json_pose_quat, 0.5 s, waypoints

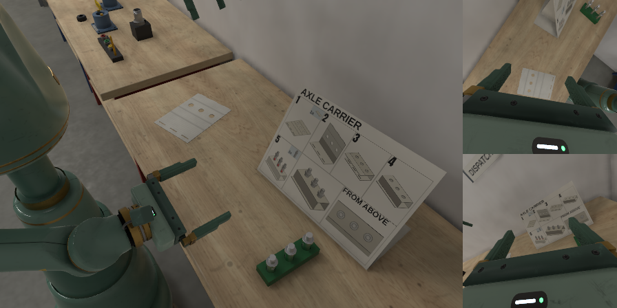R 279 -406 315, 100 1 -7, -1 -95 -30, 110. L 614 114 394, 9 -49 -87, -95 -30 7, 110. Base. Camera 116 -740 785, 39 58 -71, 82 -57 -2
{"right": {"position": [0.279, -0.406, 0.315], "rotation": [0.105, -0.723, 0.107, -0.674], "gripper": 0.110}, "left": {"position": [0.614, 0.114, 0.394], "rotation": [0.178, 0.783, -0.565, 0.189], "gripper": 0.110}, "base": [0.000, 0.000, 0.000]}

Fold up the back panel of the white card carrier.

{"right": {"position": [0.391, -0.261, 0.343], "rotation": [0.306, -0.649, 0.051, -0.695]}, "left": {"position": [0.616, 0.126, 0.396], "rotation": [0.156, 0.775, -0.586, 0.177]}}
